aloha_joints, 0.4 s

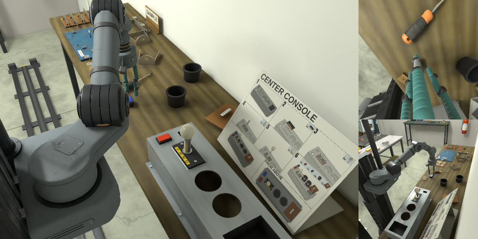R joints -33 -32 60 68 -17 61 -61, 391 512 57, 0 0 -100, 94 35 0, 50. Torso joints 838. Base. Camera 62 -533 831, 36 67 -65, 88 -48 -1
[-0.571, -0.567, 1.048, 1.185, -0.291, 1.063, -1.071, 0.39, 0.838, 0.000, 0.000, 0.000]

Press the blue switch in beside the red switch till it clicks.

[-0.565, -0.577, 1.064, 1.192, -0.282, 1.033, -1.073, 0.39, 0.838, 0.000, 0.000, 0.000]
